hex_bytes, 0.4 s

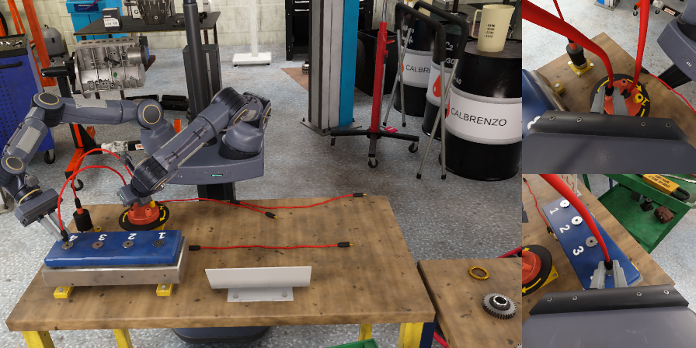R -574 714 984, 61 70 -36, -51 1 -86, 13. L -427 720 1147, -50 70 52, 72 0 69, 13. Base. Camera 865, -2 49 87, 100 5 0

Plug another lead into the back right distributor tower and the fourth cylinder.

78E7F98748007D97FEFF878E80A866800800800FF8800800800
